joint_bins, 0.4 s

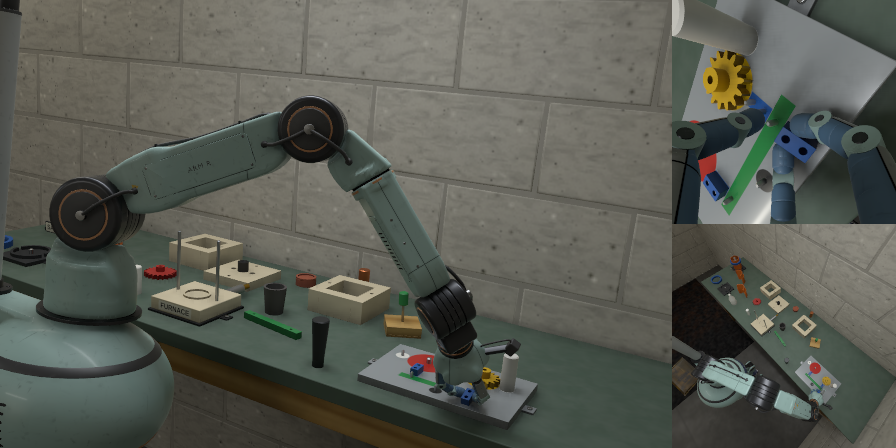R joints 66 56 86 -106 -41 -123, 362 -531 39, 62 -3 -78, -78 4 -62, 22, tips 0 -26 147, 13 6 147, -14 7 147. Torso joints 289. Base. Camera -798 -892 606, 84 49 -23, 51 -86 7

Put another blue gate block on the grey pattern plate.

127 131 125 129 129 129 13 128 128 128 128 128 128 128 128 128 128 128 128 128
